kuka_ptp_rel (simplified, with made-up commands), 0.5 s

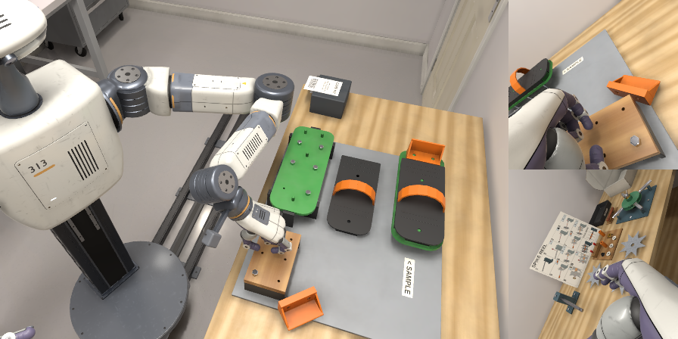R joints 25 69 7 142 -122 72 -43, 485 -255 328, 64 74 -20, 68 -67 -29, 96, tips 15 -12 123, 21 106 124, 4 106 125, -13 107 122, -28 104 102. L joints 83 45 -81 120 -129 104 -81, 523 192 104, 0 0 -100, -86 -51 0, 12, tips 17 -28 106, 17 -66 108, 6 -43 74, -10 -40 66, -22 -39 59. Torso joints 643. Base. Camera 788 -139 880, -43 48 -76, 75 66 -1

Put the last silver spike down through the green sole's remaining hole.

R: PTP_REL {A1 -0.04, A2 0.03, A3 0.07, A4 -0.10, A5 0.09, A6 -0.06, A7 -0.08}
L: PTP_REL {A1 2.95, A2 -5.27, A3 -9.56, A4 -3.12, A5 -0.12, A6 -3.91, A7 7.50}
L: GRIP(12.1)
